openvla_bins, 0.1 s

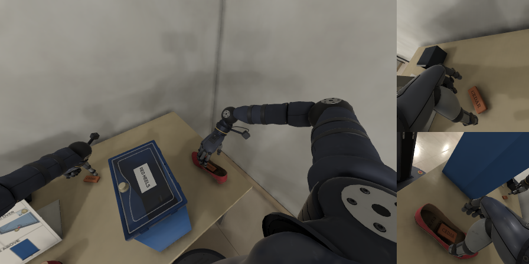R 63 125 695, -1 71 71, -75 46 -47, 80, tips 15 -1 124, 21 94 125, 4 94 125, -12 95 121, -28 96 107. L -535 190 691, 0 71 71, 99 8 -7, 61, tips 15 5 124, 15 -98 125, 6 -44 74, -10 -40 66, -21 -39 60. Base. Head -27 45. Camera 696, 0 -71 -71

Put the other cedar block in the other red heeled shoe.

128 128 128 128 128 128 212 128 128 128 128 128 128 128 128 128 128 128 128 128 128 128 128 133 133 128 126 126 163 128 128 128 128 128 128 128 128 128 128 128 128 128 128 128 128 128 128 128 128
